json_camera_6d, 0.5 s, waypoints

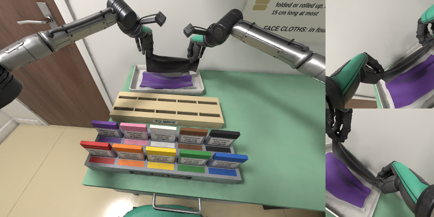R 128 -216 578, -10 53 84, -16 -84 51, 0, tips 16 43 122, 21 57 125, 4 56 124, -12 61 121, -27 55 109. L -58 -242 567, 10 53 84, -18 84 -51, 0, tips 15 -41 124, 21 -55 126, 4 -55 125, -13 -49 121, -28 -51 109. Base. Head 0 38. Camera 1217, 0 -64 -77
{"right": {"position": [0.128, -0.216, 0.578], "rotation": [-0.981, 0.084, -0.175, -0.164, -0.843, 0.512], "gripper": 0.000, "thumb": [0.016, 0.043, 0.122], "index": [0.021, 0.057, 0.125], "middle": [0.004, 0.056, 0.124], "ring": [-0.012, 0.061, 0.121], "little": [-0.027, 0.055, 0.109]}, "left": {"position": [-0.058, -0.242, 0.567], "rotation": [0.979, 0.100, -0.176, -0.178, 0.840, -0.513], "gripper": 0.000, "thumb": [0.015, -0.041, 0.124], "index": [0.021, -0.055, 0.126], "middle": [0.004, -0.055, 0.125], "ring": [-0.013, -0.049, 0.121], "little": [-0.028, -0.051, 0.109]}, "base": [0.000, 0.000, 0.000], "head": [0.000, 0.665]}

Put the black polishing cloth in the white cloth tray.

{"right": {"position": [0.128, -0.218, 0.582], "rotation": [-0.981, 0.084, -0.176, -0.164, -0.843, 0.512], "gripper": 0.000, "thumb": [0.017, 0.052, 0.118], "index": [0.021, 0.049, 0.122], "middle": [0.004, 0.055, 0.123], "ring": [-0.012, 0.062, 0.121], "little": [-0.027, 0.055, 0.109]}, "left": {"position": [-0.057, -0.255, 0.592], "rotation": [0.979, 0.101, -0.175, -0.178, 0.840, -0.512], "gripper": 0.000, "thumb": [0.015, -0.045, 0.123], "index": [0.021, -0.051, 0.125], "middle": [0.004, -0.054, 0.125], "ring": [-0.013, -0.049, 0.121], "little": [-0.028, -0.051, 0.109]}, "base": [0.000, 0.000, 0.000], "head": [0.000, 0.665]}
